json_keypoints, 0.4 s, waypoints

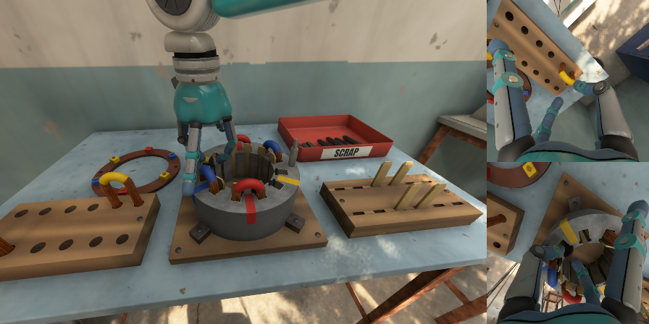R 428 59 950, 1 -1 -100, -15 -99 0, 19, tips 0 -16 123, 95 0 110, 0 17 123, -95 0 110. L 292 353 1003, -1 0 -100, -100 -10 1, 26, tips 0 20 123, 94 0 111, 0 -20 123, -94 0 110. Base. Head 0 36. Camera 164 0 1127, 81 0 -58, 0 -100 0
{"right": {"points": [427.3, 59.9, 1069.7, 431.1, 78.5, 949.6, 425.3, 39.9, 949.8], "thumb": [0.0, -15.7, 123.2], "index": [94.8, 0.0, 109.9], "middle": [0.0, 16.7, 123.0], "ring": [-94.9, 0.0, 109.8]}, "left": {"points": [293.3, 353.6, 1122.7, 269.2, 351.0, 1003.0, 315.1, 355.5, 1002.5], "thumb": [0.0, 20.1, 123.4], "index": [94.0, 0.0, 110.5], "middle": [0.0, -19.5, 123.1], "ring": [-94.3, 0.0, 110.3]}, "base": [0.0, 0.0, 0.000], "head": [-0.001, 0.621]}

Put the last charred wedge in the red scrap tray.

{"right": {"points": [427.3, 59.8, 1062.0, 430.2, 72.0, 941.9, 426.4, 46.7, 942.0], "thumb": [0.0, -8.1, 123.2], "index": [96.6, 0.0, 108.2], "middle": [0.0, 9.6, 123.1], "ring": [-96.2, 0.0, 108.5]}, "left": {"points": [293.4, 353.5, 1122.7, 269.2, 350.9, 1003.0, 315.3, 355.5, 1002.5], "thumb": [0.0, 19.9, 123.3], "index": [96.6, 0.0, 108.2], "middle": [0.0, -19.9, 123.3], "ring": [-97.4, 0.0, 107.2]}}
